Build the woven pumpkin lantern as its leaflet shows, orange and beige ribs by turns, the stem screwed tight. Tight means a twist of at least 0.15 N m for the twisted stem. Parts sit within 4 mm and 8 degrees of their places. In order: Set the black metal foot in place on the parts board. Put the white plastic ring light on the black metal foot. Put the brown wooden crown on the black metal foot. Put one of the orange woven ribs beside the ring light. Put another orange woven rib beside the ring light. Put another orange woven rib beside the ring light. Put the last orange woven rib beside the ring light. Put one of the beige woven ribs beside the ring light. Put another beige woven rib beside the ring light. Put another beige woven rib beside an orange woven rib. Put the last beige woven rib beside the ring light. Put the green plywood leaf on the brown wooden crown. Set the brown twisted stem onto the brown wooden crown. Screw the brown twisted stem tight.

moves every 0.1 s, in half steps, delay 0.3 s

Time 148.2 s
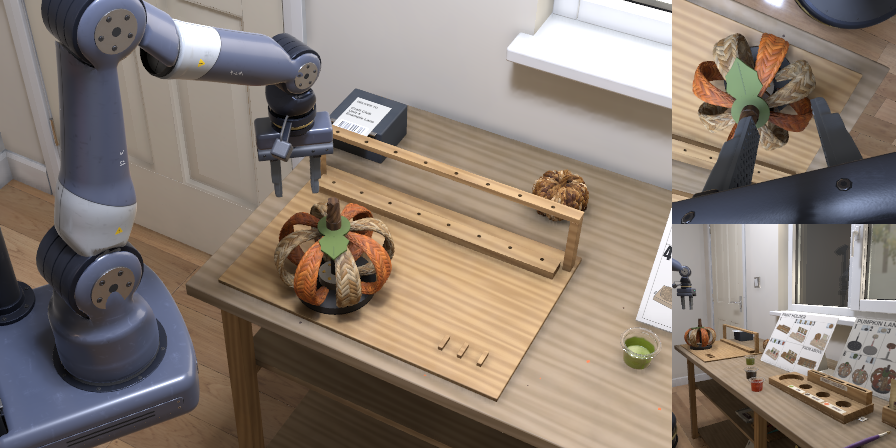C543 R479776570500600500401500485045e426669525

hold
hold
R501500498
hold
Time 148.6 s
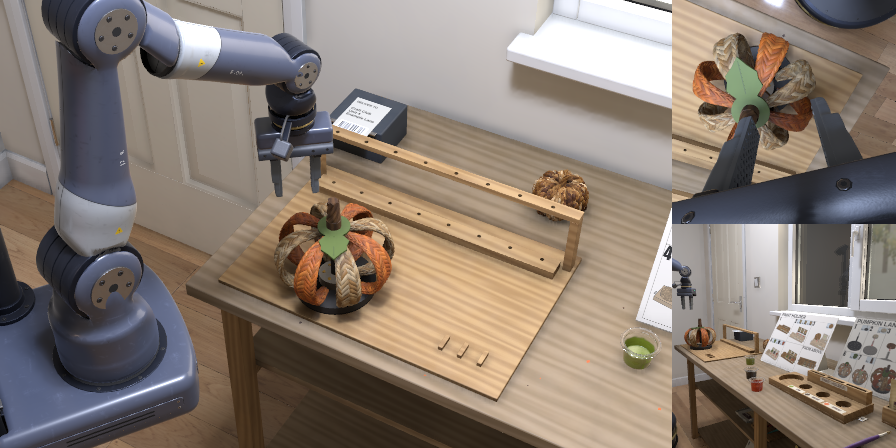C543 R479776570500600500401500485045e426669525

hold
hold
hold
hold
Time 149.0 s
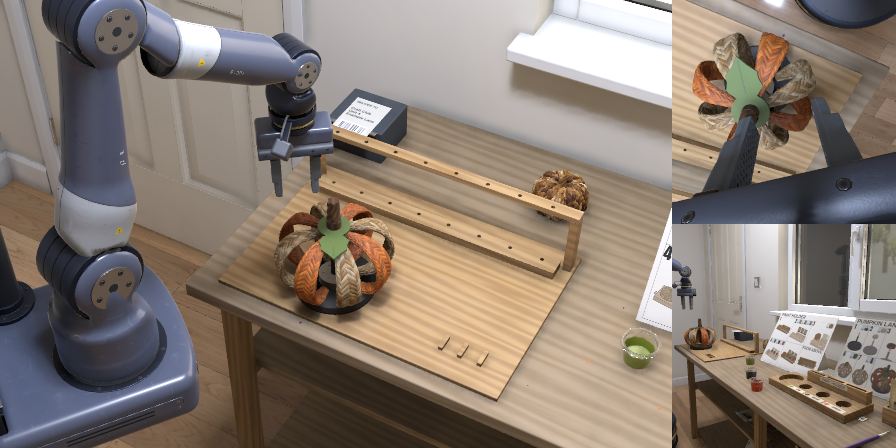C543 R479776570500600500401500485045e426669525

done
